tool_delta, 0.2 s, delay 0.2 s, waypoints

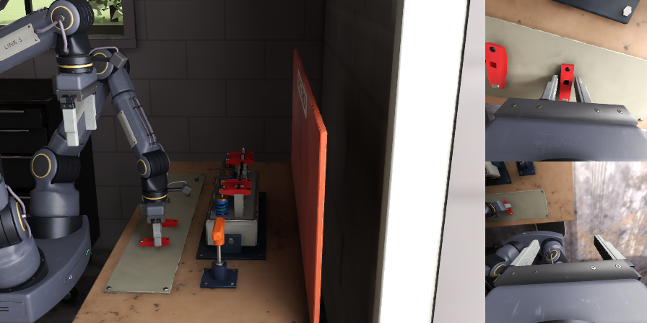R -322 301 1105, 0 100 0, -4 0 -100, 110. L -244 718 1473, 0 100 0, 11 0 -99, 33. Base. Camera 738, 0 32 95, 100 1 0

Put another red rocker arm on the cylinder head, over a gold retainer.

R500500500500500500500 L500500499500499500467 B501500500
